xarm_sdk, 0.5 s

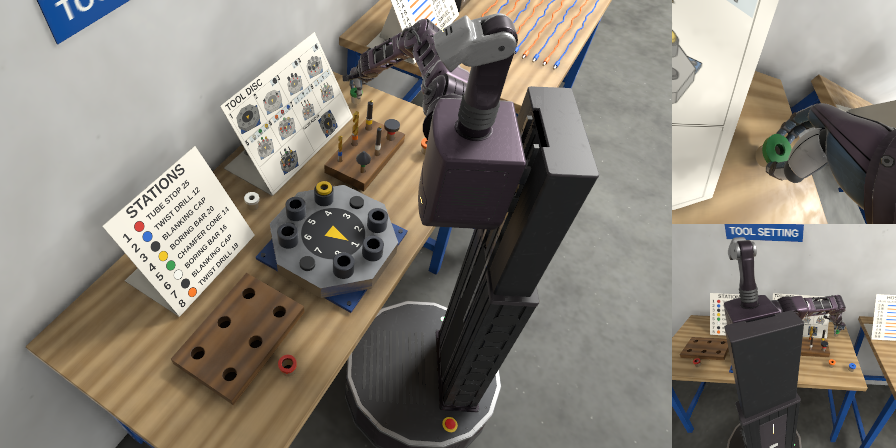R 276 -701 832, 0 0 -100, 31 -95 0, 34, tips 12 16 104, 20 62 105, 5 62 105, -8 34 52, -17 33 47. Base. Camera 259 763 1997, 3 -61 -79, -100 -6 1
arm.set_servo_cartesian([275.9, -700.8, 832.5, 180.0, 0.2, 17.9])
arm.set_gripper_position(357)
arm.move_thumb(12.4, 15.7, 104.4)
arm.move_index(20.4, 62.4, 105.2)
arm.move_middle(4.6, 61.7, 105.0)
arm.move_ring(-8.3, 34.0, 52.1)
arm.move_little(-17.2, 32.6, 47.1)
base.move(0.0, 0.0, 0.0)

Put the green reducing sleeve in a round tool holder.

arm.set_servo_cartesian([281.4, -678.6, 933.8, 180.3, 0.1, 26.0])
arm.set_gripper_position(199)
arm.move_thumb(14.6, 42.2, 96.4)
arm.move_index(18.7, 47.0, 101.4)
arm.move_middle(4.4, 48.6, 100.9)
arm.move_ring(-8.3, 34.0, 49.8)
arm.move_little(-17.2, 32.6, 44.8)
